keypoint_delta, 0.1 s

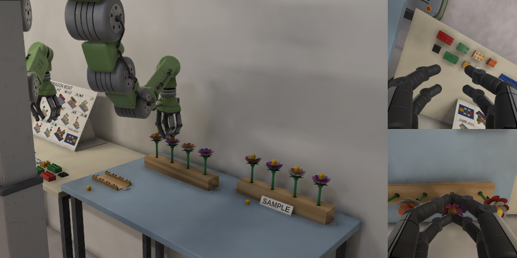R -89 509 1614, 1 100 1, -74 0 67, 0, tips 18 -8 146, 18 5 147, -18 6 146, -18 -7 146. L -584 477 1718, 0 100 0, -96 0 28, 36, tips 18 26 147, 18 -26 147, -18 -25 147, -18 26 147. Base. Camera 1453, 0 29 96, 100 -1 0

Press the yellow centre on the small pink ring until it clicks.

R500498500499500498499500498t500502499i500496498m500495499r500505498 L500500500500500499500500499t500500501i500500500m500500500r500500500 B500500500
